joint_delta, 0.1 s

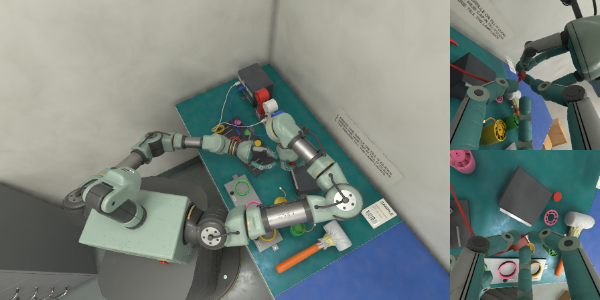R joints 129 74 -119 123 -142 139 -30, 350 -463 210, -6 -34 -94, -93 -33 18, 14, tips 0 -16 146, 12 7 145, -13 8 146. L joints 65 -9 -86 82 137 -12 113, 364 -383 206, -15 -99 0, 0 0 100, 20, tips 0 18 146, 15 -9 146, -16 -9 147. Torso joints 326. Base. Camera -81 -336 1116, 44 15 -88, 17 -98 -8

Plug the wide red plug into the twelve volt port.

R500501500500500500499486t499508496i498499499m508491494 L510459492448489481489501t500501500i500500500m499499500 B500500500
